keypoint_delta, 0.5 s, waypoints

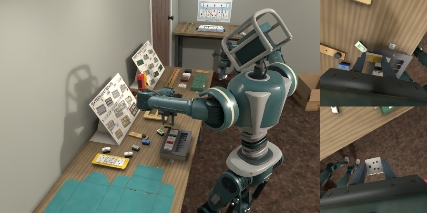R 420 834 1730, -2 100 1, 47 0 88, 44. L 33 953 1338, 1 100 0, 97 -1 -23, 44. Base. Camera 1047, -1 53 85, 100 2 0

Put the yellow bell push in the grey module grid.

R500500500507500512494499488 L526492428486501501514501496 B500500500
